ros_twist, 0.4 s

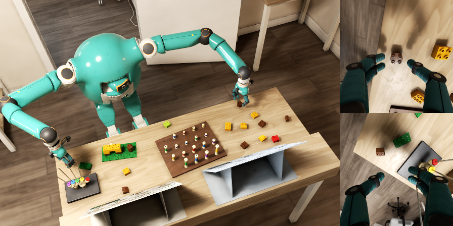R 455 -391 914, 0 -1 -100, 84 54 -1, 52, tips 0 -35 146, 12 34 146, -12 34 146. L 445 639 804, 0 1 -100, 99 13 0, 48, tips 0 33 146, 12 -32 147, -12 -32 147. Base. Camera 1467 -174 2362, -57 21 -79, 41 91 -6

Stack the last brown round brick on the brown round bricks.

right_twist: {linear: {x: 0.000, y: 0.000, z: 0.000}, angular: {x: 0.00, y: 0.00, z: 0.00}}
right_gripper: {position: 0.052}
right_thumb: {thumb_x: 0.000, thumb_y: 0.000, thumb_z: 0.000}
right_index: {index_x: 0.000, index_y: 0.000, index_z: 0.000}
right_middle: {middle_x: 0.000, middle_y: 0.000, middle_z: 0.000}
left_twist: {linear: {x: 0.000, y: -0.001, z: -0.055}, angular: {x: 0.00, y: 0.00, z: 0.00}}
left_gripper: {position: 0.033}
left_thumb: {thumb_x: 0.000, thumb_y: -0.010, thumb_z: -0.001}
left_index: {index_x: 0.000, index_y: 0.011, index_z: -0.001}
left_middle: {middle_x: 0.000, middle_y: 0.011, middle_z: -0.001}
cmd_vel: {linear: {x: 0.000, y: 0.000}, angular: {z: 0.000}}
